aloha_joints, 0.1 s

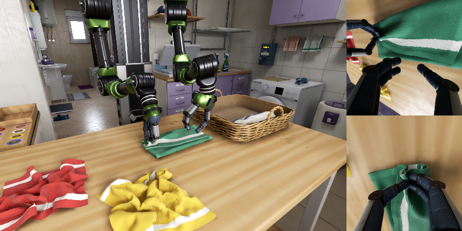R joints -11 1 106 -8 -67 -169, 536 -152 912, 2 0 -100, -100 1 -2, 0, tips 0 2 140, 12 16 148, -12 16 148. L joints -20 28 80 -12 -109 -82, 593 -9 965, -6 -47 -88, 13 87 -48, 34, tips 0 37 146, 12 -15 147, -12 -14 147. Torso joints 698. Base. Camera 1112 -398 1263, -80 47 -36, 51 86 0
[-0.346, 0.492, 1.391, -0.212, -1.911, -1.434, 0.27, 0.000, 0.037, 0.146, 0.012, -0.015, 0.147, -0.012, -0.014, 0.147, -0.184, 0.024, 1.858, -0.139, -1.174, -2.945, 0.00, 0.000, 0.002, 0.140, 0.012, 0.016, 0.148, -0.012, 0.016, 0.148, 0.698, 0.000, 0.000, 0.000]

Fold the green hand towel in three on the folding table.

[-0.346, 0.491, 1.392, -0.212, -1.911, -1.434, 0.27, 0.000, 0.037, 0.145, 0.012, -0.015, 0.147, -0.012, -0.015, 0.147, -0.185, 0.017, 1.877, -0.140, -1.186, -2.945, 0.00, 0.000, 0.008, 0.136, 0.012, 0.011, 0.147, -0.012, 0.011, 0.147, 0.698, 0.000, 0.000, 0.000]
